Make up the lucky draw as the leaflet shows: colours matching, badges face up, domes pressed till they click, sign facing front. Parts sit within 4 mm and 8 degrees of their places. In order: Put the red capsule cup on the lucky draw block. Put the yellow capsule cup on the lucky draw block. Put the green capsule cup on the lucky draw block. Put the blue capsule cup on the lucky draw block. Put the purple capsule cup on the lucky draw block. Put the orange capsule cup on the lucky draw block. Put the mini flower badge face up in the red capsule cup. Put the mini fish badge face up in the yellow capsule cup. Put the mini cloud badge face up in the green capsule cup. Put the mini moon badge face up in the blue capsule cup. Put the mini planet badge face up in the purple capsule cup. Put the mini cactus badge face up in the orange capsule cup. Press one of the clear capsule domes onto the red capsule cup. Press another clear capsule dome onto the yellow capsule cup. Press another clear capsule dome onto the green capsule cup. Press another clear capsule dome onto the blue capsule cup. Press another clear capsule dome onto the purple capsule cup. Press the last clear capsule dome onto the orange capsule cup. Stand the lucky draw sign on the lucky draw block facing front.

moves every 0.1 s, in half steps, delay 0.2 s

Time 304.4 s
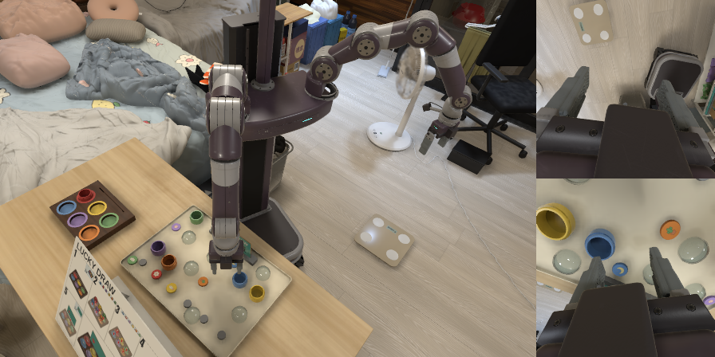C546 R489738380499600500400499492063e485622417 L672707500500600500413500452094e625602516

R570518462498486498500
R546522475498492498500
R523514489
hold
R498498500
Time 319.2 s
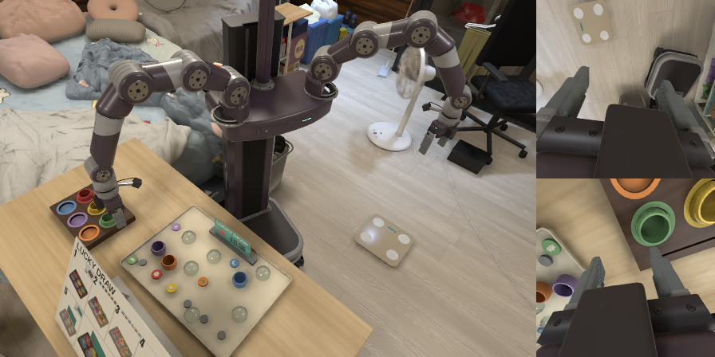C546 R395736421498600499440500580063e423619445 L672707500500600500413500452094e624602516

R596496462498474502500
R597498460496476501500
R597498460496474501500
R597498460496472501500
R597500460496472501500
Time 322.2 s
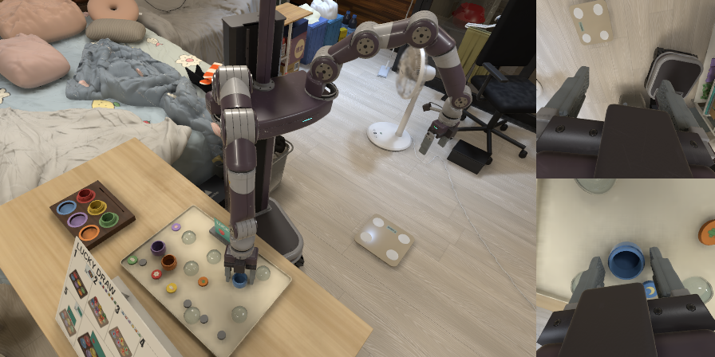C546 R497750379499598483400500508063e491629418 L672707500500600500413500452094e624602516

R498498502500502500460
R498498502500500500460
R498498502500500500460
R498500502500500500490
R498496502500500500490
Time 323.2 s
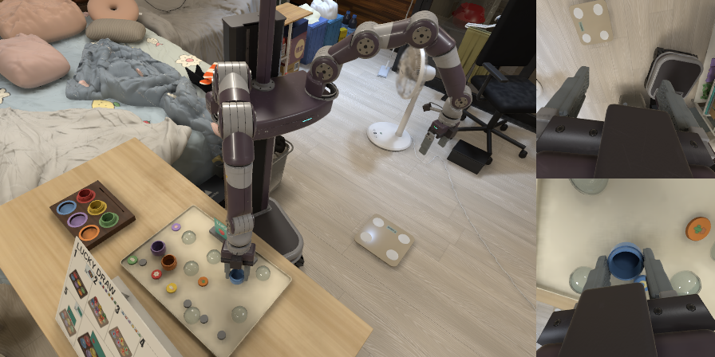C546 R491743381498598482401500511047e488623420 L672707500500600500413500452094e624602516

R402482538502516500500
R400488537502518500500
R398492537502520502500
R397494539502520502500
R397492539500522500500
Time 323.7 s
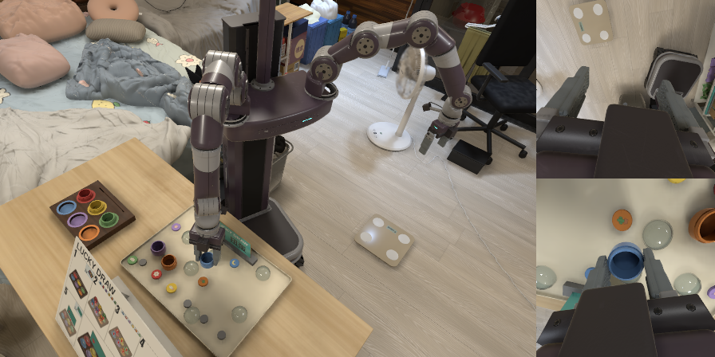C546 R465739391496598483403500526047e470616425 L672707500500600500413500452094e624602516

R397494539500524500500
R395494538502524502500
R396494536502524502500
R396492536500526502500
R395494538500526502500
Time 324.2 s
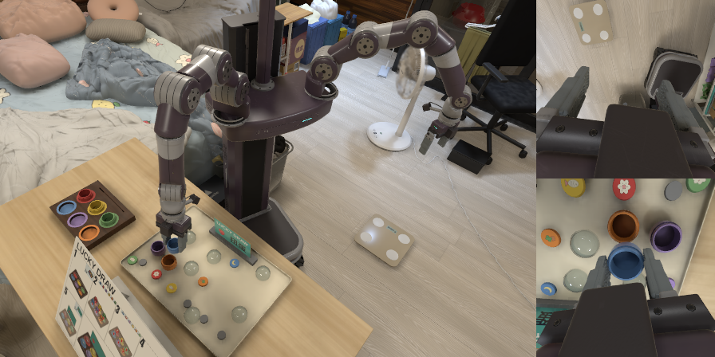C546 R438737402492598484411500546047e451614430 L672707500500600500413500452094e624602516

R398494537500524500500
R418494529502520500500
R438494519502516500500
R448494515500512502500
R453496518500510502500
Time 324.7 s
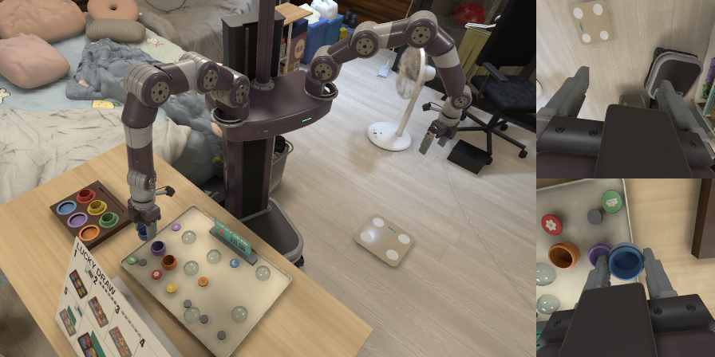C546 R416736410489599487422500563047e435613435 L672707500500600500413500452094e625602516

R442494522500514500500
R424494528498520498500
R410496535498522498500
R401496540498522500500
R400496544500524502500
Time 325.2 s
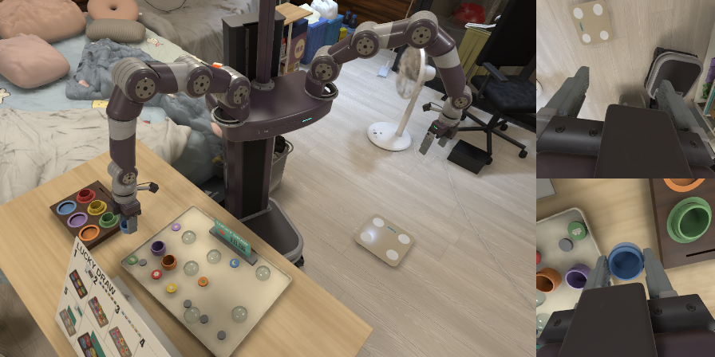C546 R398736417488599488433500574047e424615442 L672707500500600500413500452094e625602516

R400496544502524502500
R401498542502522502500
R401498542500522502500
R401498542500520502500
R399498541502518502500
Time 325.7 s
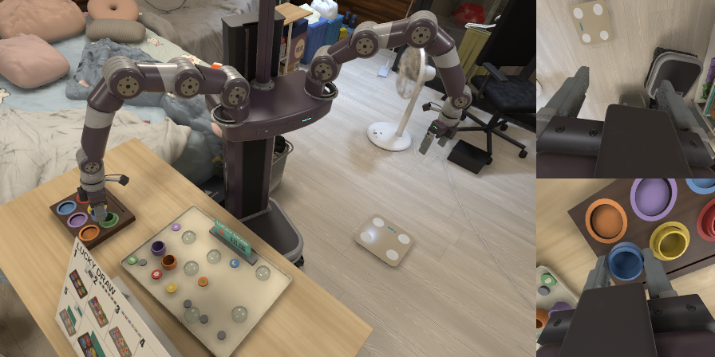C546 R373736426486599491449500586047e415620451 L672707500500600500413500452094e625602516

R401500540502516502500
R405502539500514502500
R417508535500512502500
R441522526502508502500
R466526515502506502500
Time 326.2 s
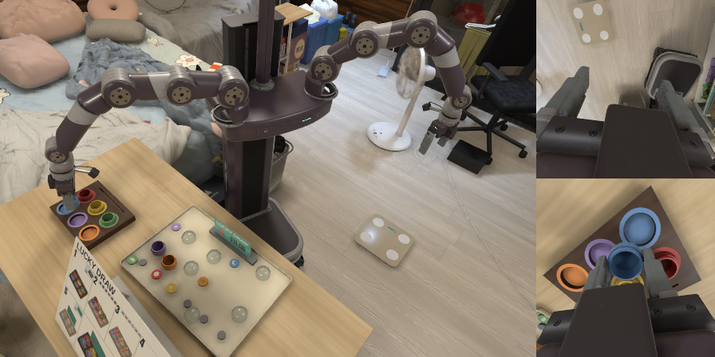C546 R345736437485599493463501593047e405638462 L672707500500600500413500452094e625602516

R484516507
hold
R502498500
hold
hold
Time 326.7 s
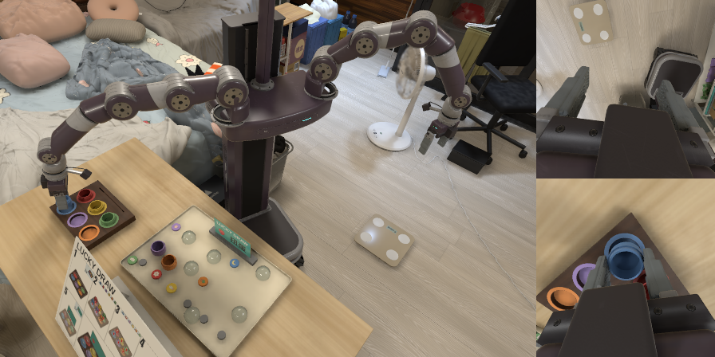C546 R340740439484598494466500594047e404646463 L672707500500600500413500452094e624602516

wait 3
R502498500
hold
hold
R502506500
R500514498
R500518498
R500518500
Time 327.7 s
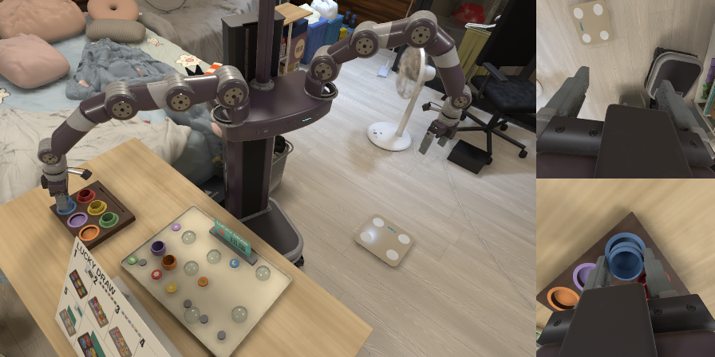C546 R340741439484599494466500594047e404647463 L672707500500600500413500452094e624602516

R500512500
R500506500500500502516
hold
hold
hold
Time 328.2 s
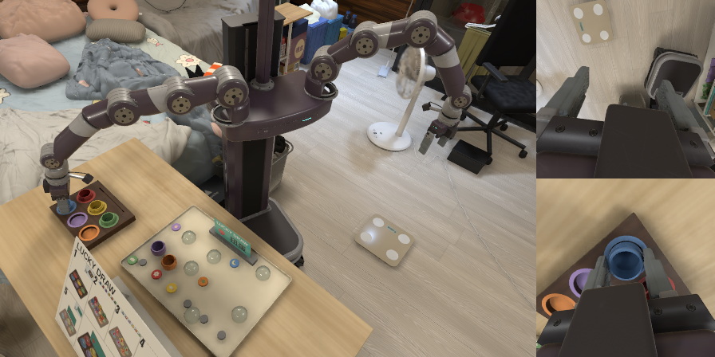C546 R340745439483598494466500594061e404652463 L672707500500600500413500452094e624602516

R502494502
R502472502
R504450499
R525456491500494498500
R553474481500488498500
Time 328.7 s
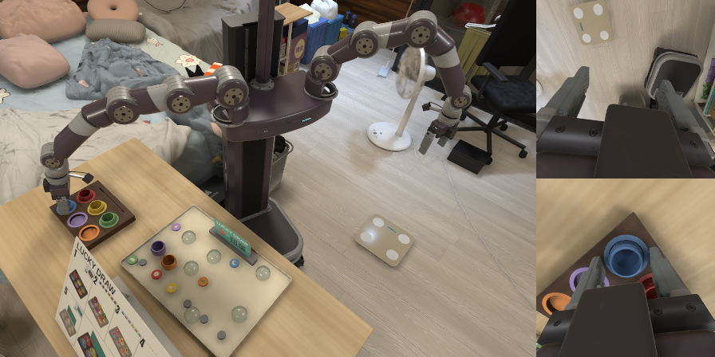C546 R340741439483598494466500594063e404645463 L672707500500600500413500452094e624602516

R579486468500482498500
R596492462501474496500
R606496458501468496500
R606496458503464497500
R601498459503462497500
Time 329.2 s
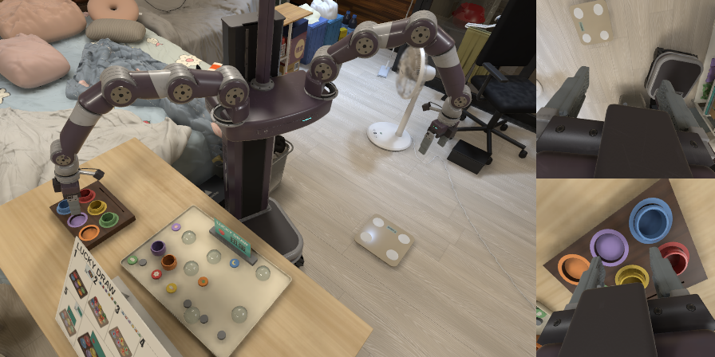C546 R359736431486599492451500587063e410627456 L672707500500600500413500452094e624602516

R598500462501460494500
R596500464501460494500
R595502461503462497500
R596504462503462497500
R598504462503462497500
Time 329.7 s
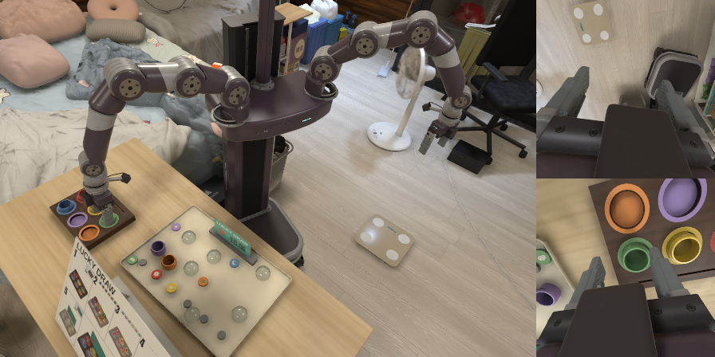C546 R386736421491599490423500564063e420618446 L672707500500600500413500452094e624602516

R601506461503462497500
R603508459503464497500
R601510459502468498500
R596512462500472498500
R576518470500480498500e538510459 Le500502500
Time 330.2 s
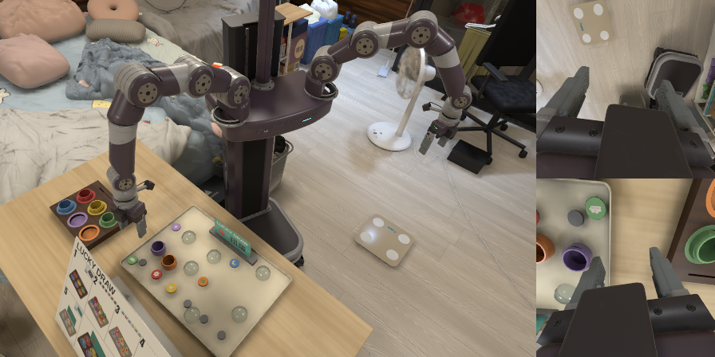C546 R413738410496600491406499534063e433616434 L672707500500600500413500452094e624602516

R549522480500488498500
R523516489
hold
R500498500
hold
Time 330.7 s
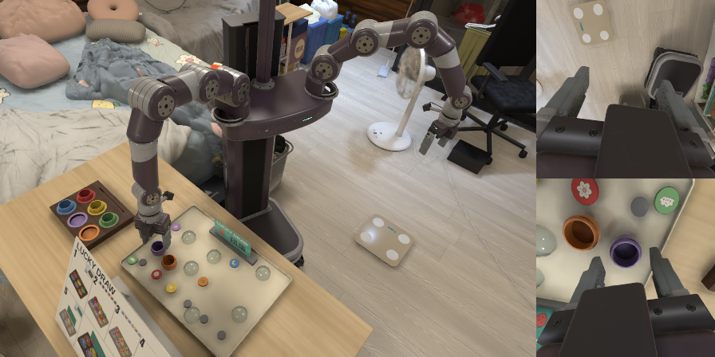C546 R428743404498600492402500522063e439619427 L672707500500600500413500452094e624603516

hold
R500508500
R498520502
R498526502
R500524502
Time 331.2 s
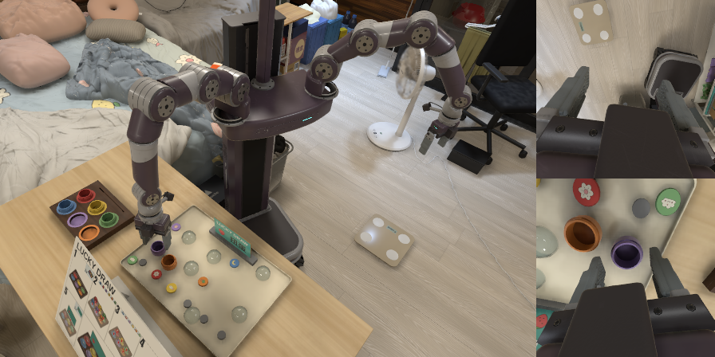C546 R428744404498600491402500521063e439621427 L672707500500600500413500452094e624603516

R500516500
R500510502
R500504502
R500500502
hold
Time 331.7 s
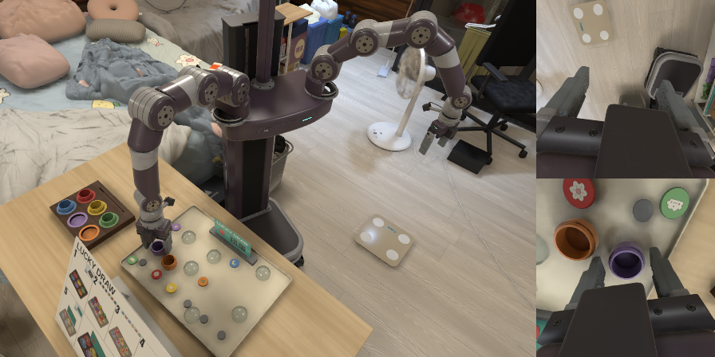C546 R428749404498600492402500521063e439625426 L672707500500600500413500452094e624603516

R500498502500500500460
R500498502500500500460
R500498502500500500460
R500498502500500500490
R498496502500500500490
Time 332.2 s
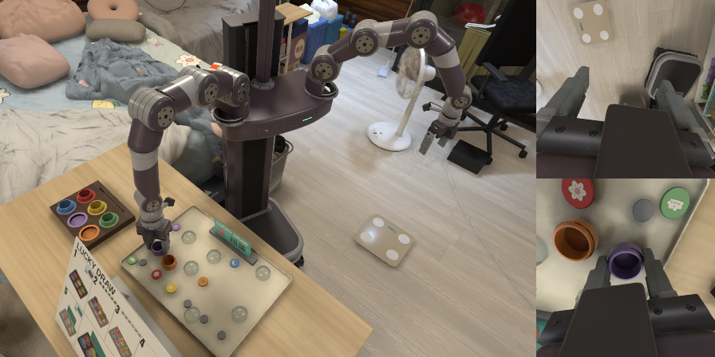C546 R428749404498600492402500522047e439625426 L672707500500600500413500452094e624603516

R487482505500502500490
R471466512500504500500
R446460521500508500500
R422464528500514500500
R405470532500520500500
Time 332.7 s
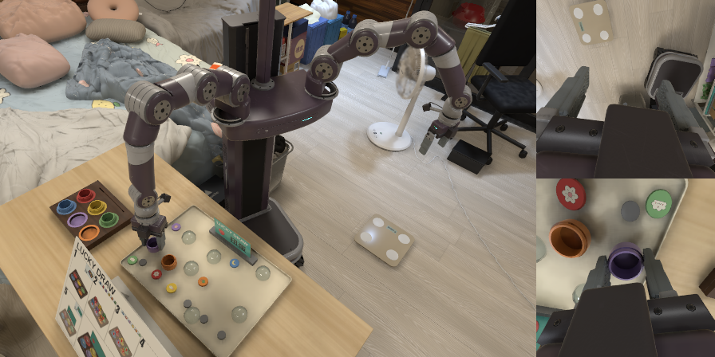C546 R421743406498600491403500525047e435620430 L672707500500600500413500452094e624603516

R399474533500524500500
R396480534500526500500
R396484534502528500500
R396486534502528502500
R396490534500528502500
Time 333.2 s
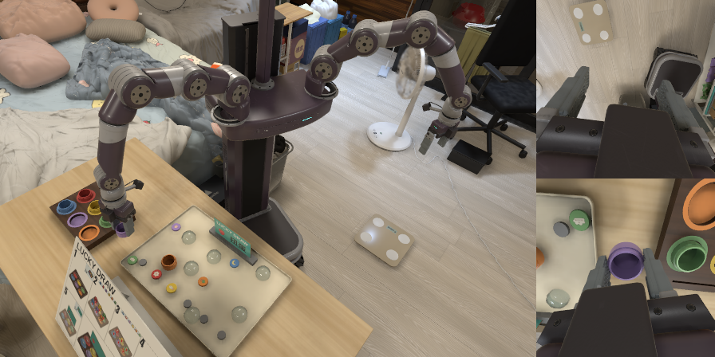C546 R394737414497600492411501546047e422619442 L672707500500600500413500452094e624603516

R394494534500528502500
R394498534500526502500
R396502534500524502500
R405506532502520502500
R429518523502512502500
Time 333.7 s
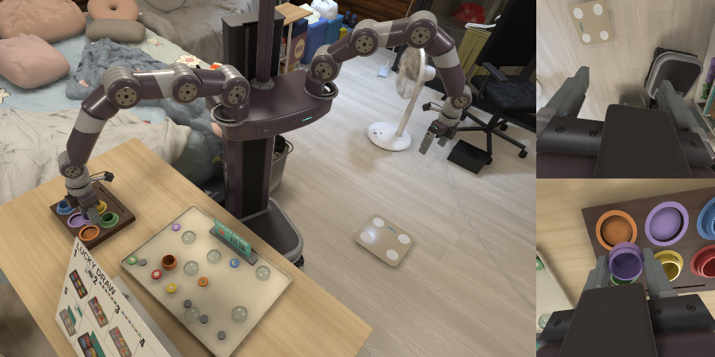C546 R365736423495600493425501567047e411630452 L672707500500600500413500452094e624603516

R458528513500506502500
R480520506
hold
hold
hold
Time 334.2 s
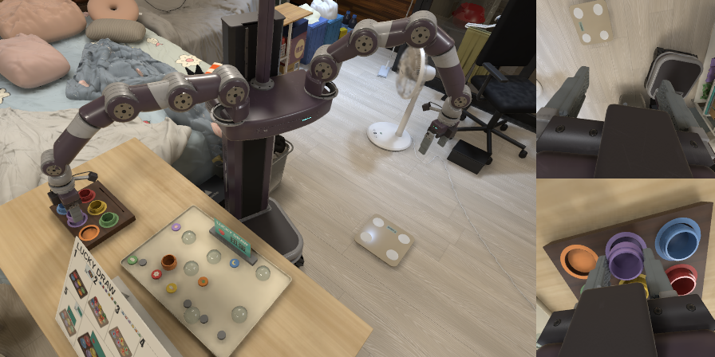C546 R354741426494600494430500571047e407642455 L672707500500600500413500452094e624603516

R502506500
R502514500
R502518500
R502518500
R500512500
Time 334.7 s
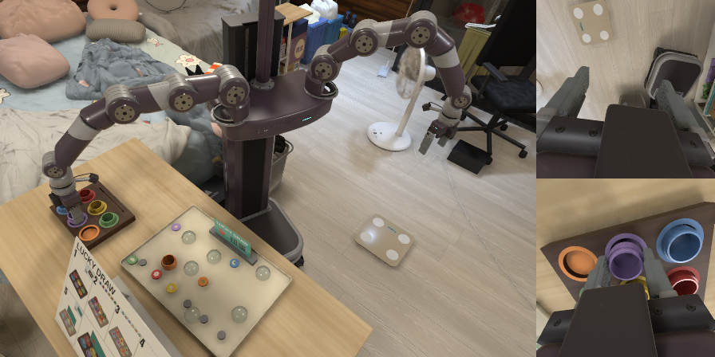C546 R354743426494600494429500571047e407645455 L672707500500600500413500452094e624603516

R500506500500500500516
hold
hold
hold
R500494502
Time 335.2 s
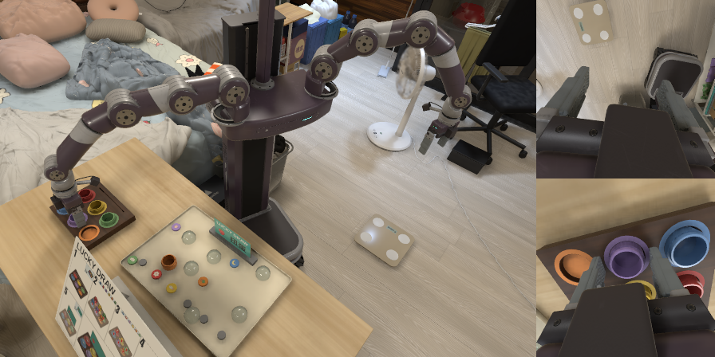C546 R354746426494600494429500571063e407647455 L672707500500600500413500452094e624603516

R502470502
R506450501
R525454491
R547472482500496500500
R572486471500492498500
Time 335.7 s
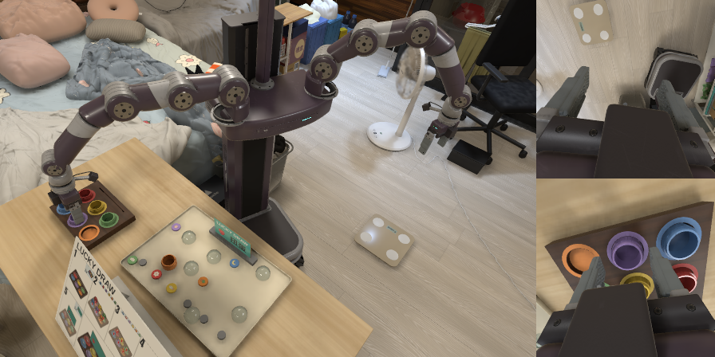C546 R357738425494600494429500571063e408638454 L672707500500600500413500452094e624603516

R592494463503488497500
R597496460503486497500
R599496460503486497500
R599496460503484497500
R599498460503482497500
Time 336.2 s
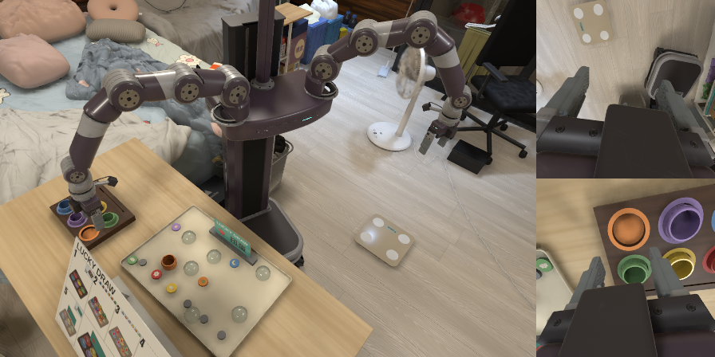C546 R380736415496600495422500563063e417624445 L672707500500600500413500452094e624603516

R597502460503482497500
R597502460503482497500
R599502460503482497500
R599504460503484497500
R597506460501484496500
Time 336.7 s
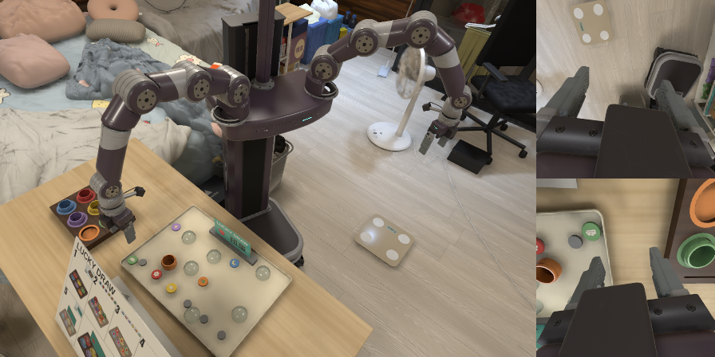C546 R407737405498600498413499549063e431619433 L672707500500600500413500452094e624603516

R597508460501484496500
R595508460500486498500
R590512465502490498500
R570518472500492498500
R547522482
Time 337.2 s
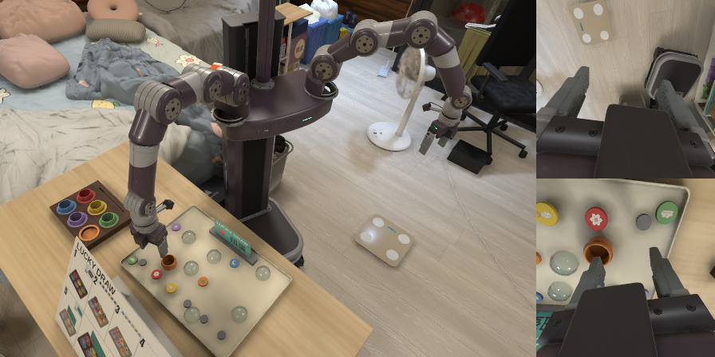C546 R433739394499600500407499537063e447619423 L672707500500600500413500452094e624602516

R523516491500498498500
hold
hold
hold
hold
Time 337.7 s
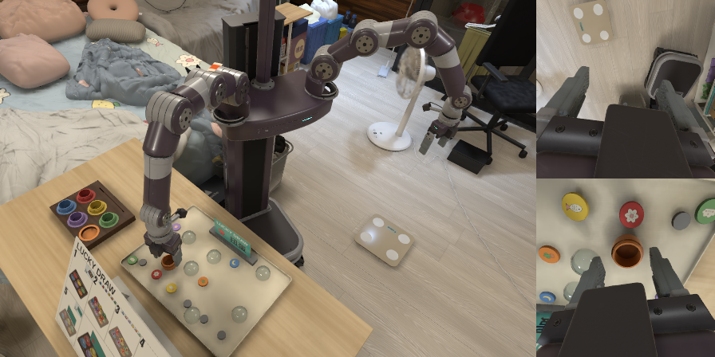C546 R439743391500600500406500535063e450622420 L672707500500600500413500452094e624602516

hold
R500498502
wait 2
R497510503
R495520505
R497526505
R498524502
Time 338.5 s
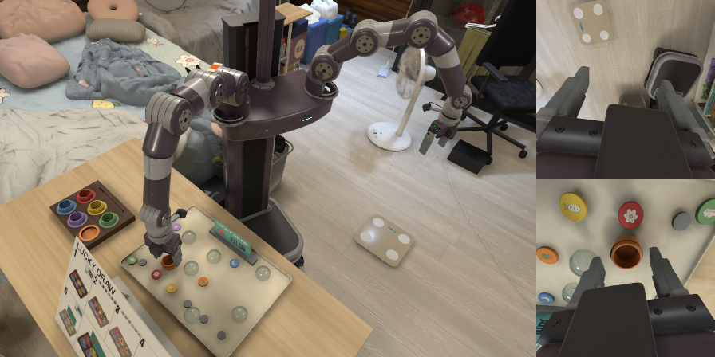C546 R439744392500600500406500535063e450623420 L672707500500600500413500452094e624602516

R500518502
R500510500
hold
R500500502
R500498502498500500460
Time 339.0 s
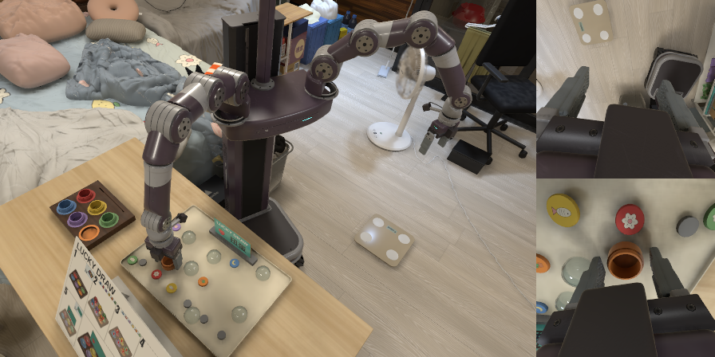C546 R439750392500600500406500535063e449629419 L672707500500600500413500452094e624602516

R500498502500500500460
R500498502500500500460
R500500502500500500490
R497496503500500500490
R482486506500502500490
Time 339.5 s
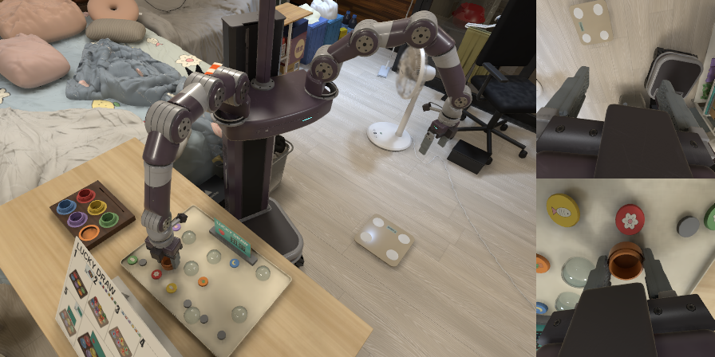C546 R439750392500600500406500535045e449629419 L672707500500600500413500452094e624602516

R464476513500506500500
R442472520500510500500
R423472526500514500500
R411478532500520500500
R405484532500524500500
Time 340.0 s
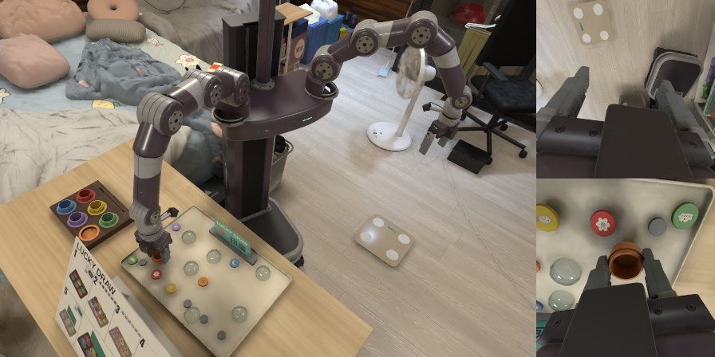C546 R427744396500600500409500542045e441625424 L672707500500600500413500452094e624602516

R403488532500524500500
R403488532502526502500
R404488534502528502500
R404488534500528502500
R402488534500526502500
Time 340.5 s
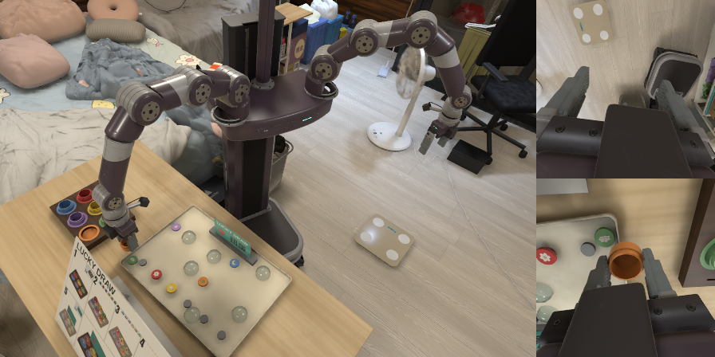C546 R401741404501600500422501562045e427626434 L672707500500600500413500452094e624603516

R402488534500524502500
R405492532500522502500
R412496530502518500500
R431504524502514500500
R453514516500508502500
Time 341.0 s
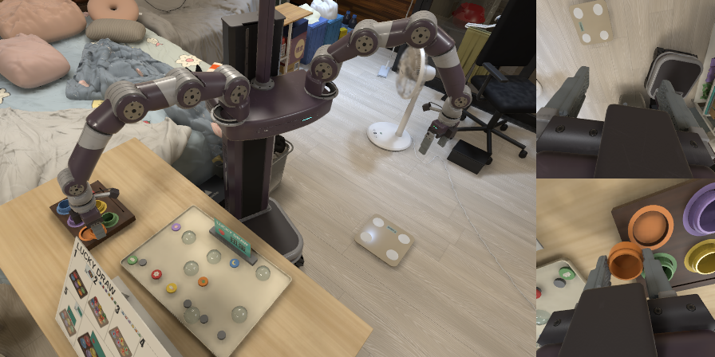C546 R375739412501600500437501577045e415635444 L672707500500600500413500452094e624603516

R477510509
R493502503
hold
hold
hold
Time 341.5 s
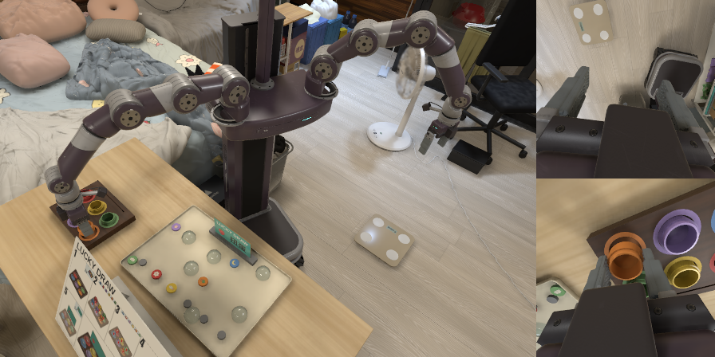C546 R368741414500600500440500580045e413641446 L672707500500600500413500452094e624603516

hold
R502506502
R503514503
R502518500
R500518500
R500514502
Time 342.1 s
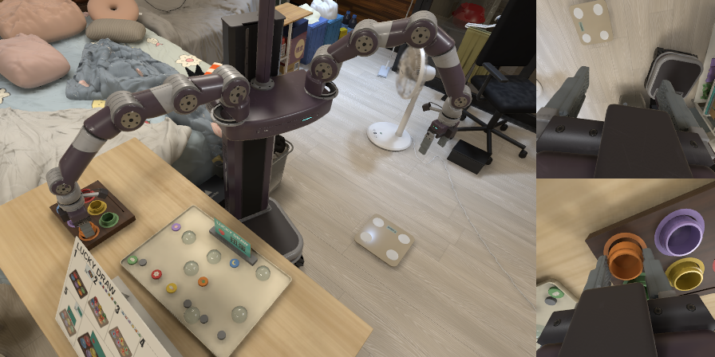C546 R369744414500600500440500580045e413643446 L672707500500600500413500452094e624603516

R500506502500500500518
hold
hold
hold
R502494502
